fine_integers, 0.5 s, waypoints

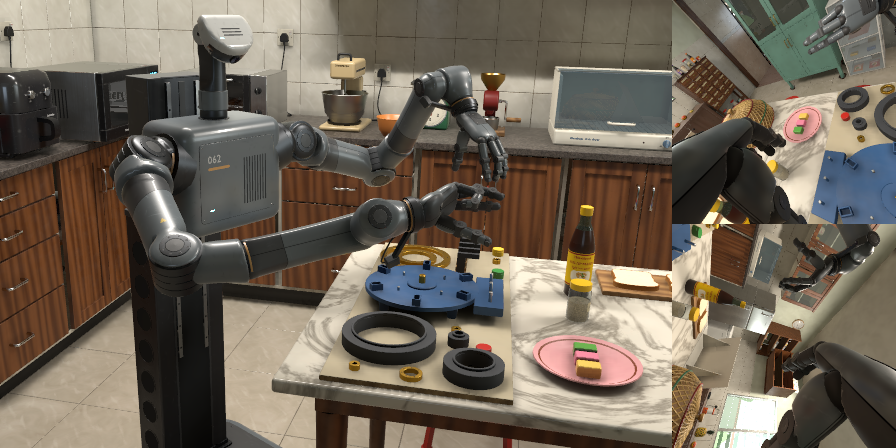R 693 113 312, 89 43 -17, -34 86 39, 96, tips 17 -13 122, 29 106 123, 6 107 125, -13 40 67. L 481 412 322, 0 0 -100, -97 26 0, 96, tips 17 13 122, 29 -106 123, 6 -107 125, -18 -107 121. Base. Camera 1292 -1014 681, -62 72 -29, 75 66 2
69341,11264,31236,-405,17788,6240,9600,1690,-1297,12185,2906,10599,12349,560,10703,12460,-1309,4003,6673,48059,41192,32216,-19167,24882,-50,9600,1686,1263,12196,2906,-10597,12349,560,-10689,12459,-1799,-10703,12099,0,0,0

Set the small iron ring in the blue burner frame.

66994,17736,19487,2397,26169,5932,9600,1682,-1267,12195,2905,10594,12350,560,10697,12462,-1278,3975,6740,48020,41214,32216,-19168,24888,-62,9600,1684,1262,12196,2906,-10597,12349,560,-10689,12459,-1799,-10703,12099,0,0,-14
